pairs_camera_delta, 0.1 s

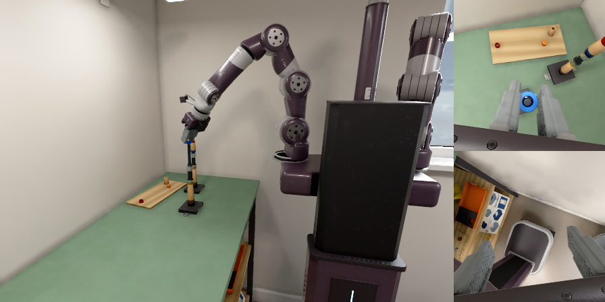R 658 -40 1020, -30 79 53, 93 11 36, 94. L -158 -50 963, -44 69 58, 66 -19 73, 24. Base. Camera 504, 0 -97 -25

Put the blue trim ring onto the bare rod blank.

R: position x=+0 y=+0 z=+0 | L: position x=+1 y=+5 z=+1 rotation rx=+0.0 ry=+0.0 rz=+0.1 grip=-9
